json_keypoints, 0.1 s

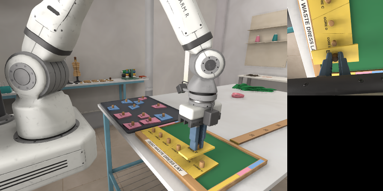R 398 -264 72, 0 2 -100, 100 -9 0, 12. Base. Camera 54 -505 318, 54 80 -25, 83 -56 0
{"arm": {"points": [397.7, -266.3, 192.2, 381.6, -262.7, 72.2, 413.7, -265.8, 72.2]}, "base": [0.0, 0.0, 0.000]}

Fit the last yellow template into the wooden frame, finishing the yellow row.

{"arm": {"points": [397.4, -311.3, 183.7, 386.4, -308.7, 63.8, 406.7, -310.6, 63.7]}, "base": [-0.2, 0.0, 0.000]}
